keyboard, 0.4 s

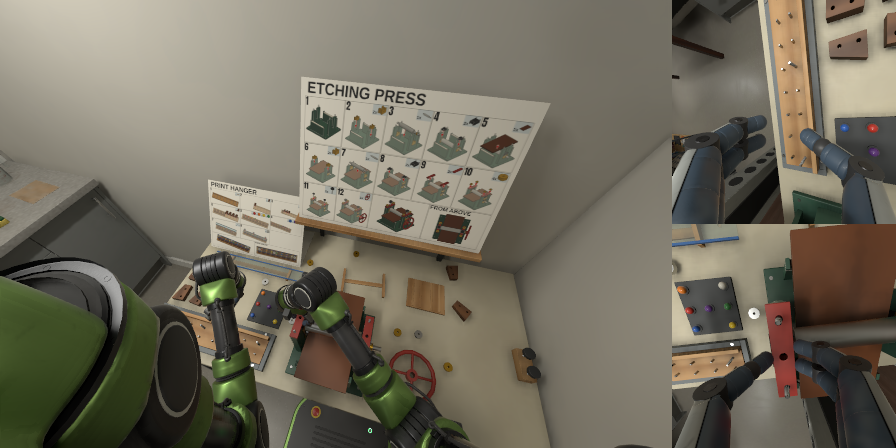R -105 730 257, 4 100 0, 96 -4 -27, 22, tips 0 -20 145, 12 19 146, -12 19 147. L -341 752 276, -36 87 -35, 41 48 77, 36, tips 0 26 144, 12 -27 146, -12 -27 146. Base. Camera 1775, 0 77 64, 100 0 0

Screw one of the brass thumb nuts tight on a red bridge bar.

R> d32 r16 s31 k4 e5 j3 z16 thumb 0 -8 0 index 0 8 0 middle 0 8 0 L> d105 r29 s7 i3 e16 l12 z4 thumb 0 1 1 index 0 0 1 middle 0 0 1
